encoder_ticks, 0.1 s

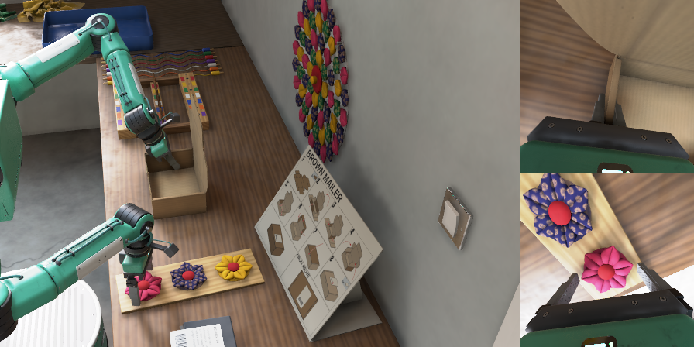R joints 105 79 -107 121 91 -86 61, 454 -409 828, 0 0 -100, -33 -94 0, 110. L joints 108 29 -117 113 67 -65 93, 599 93 821, 47 1 -88, 1 -100 0, 9. Torso joints 482. Base. Camera 478 -1476 1963, 20 77 -60, 97 -23 3
3245,2949,826,3429,3084,1066,2742,110,3281,2372,712,3339,2812,1304,3105,9,482,0,0,2048

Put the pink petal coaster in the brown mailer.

3253,2949,813,3428,3082,1073,2740,110,3278,2370,708,3343,2787,1303,3125,8,481,0,0,2048
